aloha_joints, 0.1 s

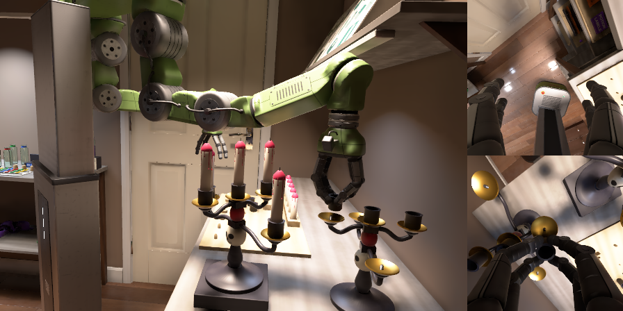R joints 68 6 67 40 60 -148 -113, 264 -648 1021, 0 0 -100, -25 97 0, 4, tips 18 -9 145, 18 11 146, -18 11 145, -18 -9 146. L joints -2 -4 79 27 135 127 -123, 546 180 966, 0 0 -100, 17 -99 0, 126, tips 18 74 147, 18 -74 147, -18 -74 147, -18 74 147. Torso joints 784. Base. Camera -342 -1008 1217, 64 75 -17, 76 -65 4
[-0.036, -0.078, 1.378, 0.473, 2.355, 2.213, -2.147, 1.00, 0.018, 0.074, 0.147, 0.018, -0.074, 0.147, -0.018, -0.074, 0.147, -0.018, 0.074, 0.147, 1.188, 0.099, 1.176, 0.697, 1.050, -2.580, -1.965, 0.03, 0.018, -0.009, 0.145, 0.018, 0.011, 0.146, -0.018, 0.011, 0.145, -0.018, -0.009, 0.146, 0.784, 0.000, 0.000, 0.000]

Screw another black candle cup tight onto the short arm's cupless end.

[-0.036, -0.081, 1.379, 0.460, 2.370, 2.189, -2.132, 1.00, 0.018, 0.074, 0.147, 0.018, -0.074, 0.147, -0.018, -0.074, 0.147, -0.018, 0.074, 0.147, 1.199, 0.097, 1.158, 0.712, 1.041, -2.569, -1.985, 0.00, 0.018, -0.006, 0.144, 0.019, 0.006, 0.145, -0.017, 0.006, 0.144, -0.017, -0.004, 0.144, 0.789, 0.000, 0.000, 0.000]
